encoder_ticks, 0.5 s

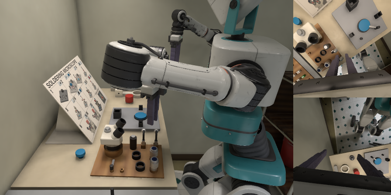R joints 83 77 -55 120 -76 115 -134, 338 -359 219, 0 0 -100, 0 100 0, 128. L joints 108 35 -102 128 -80 80 82, 324 108 115, 1 0 -100, -14 -99 0, 26. Torso joints 281. Base. Camera 143 756 535, 28 -86 -43, -95 -32 3
2996,2925,1421,3416,1183,3356,522,128,3272,2451,889,3504,1138,2957,2982,26,281,0,0,2048

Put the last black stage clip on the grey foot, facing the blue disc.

2996,2924,1420,3416,1181,3357,522,128,3278,2781,857,3527,1100,3036,2147,26,281,0,0,2048
